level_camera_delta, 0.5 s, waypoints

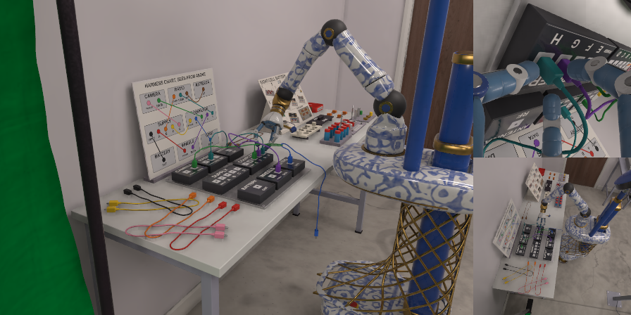R 114 503 1513, -36 75 -55, -37 -66 -65, 31, tips 0 -21 146, 21 12 146, -21 12 146. Base. Camera 1375, 0 34 94, 100 0 0

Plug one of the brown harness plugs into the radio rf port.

R500398499552500466501t500498501i500500500m500500500 B500500500
